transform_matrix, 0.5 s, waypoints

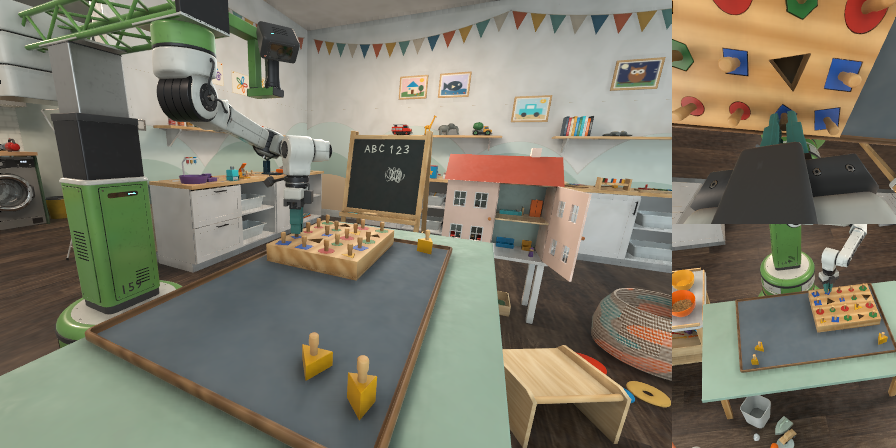R 553 148 821, 0 0 -100, 30 -95 0, 12. Base. Camera 1018 -572 1050, -41 88 -24, 90 43 3
matrix: 0.955 0.297 0.000 0.553 0.297 -0.955 -0.002 0.148 -0.001 0.002 -1.000 0.821; gripper: 0.012
base: 0.000 0.000 0.000

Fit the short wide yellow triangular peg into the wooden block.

matrix: 0.955 0.297 -0.001 0.553 0.297 -0.955 -0.002 0.148 -0.001 0.001 -1.000 0.828; gripper: 0.032
